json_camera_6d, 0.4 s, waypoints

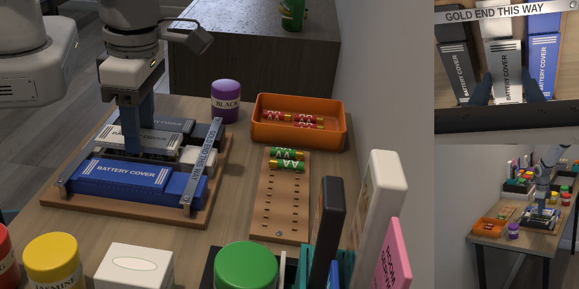R -107 -15 603, -3 85 53, -19 52 -83, 45. Camera 376, 2 -85 -53
{"arm": {"position": [-0.107, -0.015, 0.603], "rotation": [0.982, 0.123, -0.145, -0.188, 0.518, -0.835], "gripper": 0.045}}

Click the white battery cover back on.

{"arm": {"position": [-0.105, -0.015, 0.613], "rotation": [0.982, 0.123, -0.145, -0.188, 0.522, -0.832], "gripper": 0.034}}
